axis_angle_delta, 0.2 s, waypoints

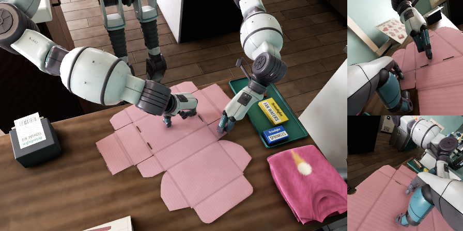R 651 -55 23, 0 0 -100, -10 100 0, 47, tips 23 11 153, 22 104 154, 8 54 93. L 739 95 5, 6 -12 -99, -46 88 -14, 24, tips 24 -27 133, 25 -89 135, 9 -55 93. Base. Camera 1097 -327 835, -48 26 -84, 42 91 4

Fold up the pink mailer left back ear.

right position: -0.1 -0.1 -1.7; rotation: -0.90 -0.42 -0.10 0.2; gripper: 4.7; thumb: -0.1 0.1 0.0; index: -0.1 0.1 0.1; middle: 0.0 0.0 0.0
left position: 0.1 -0.1 -0.9; rotation: -0.04 -1.00 0.00 0.7; thumb: 0.1 0.0 0.0; index: 0.0 0.0 0.0; middle: 0.0 0.0 0.0
base: 0.0 0.0 0.0
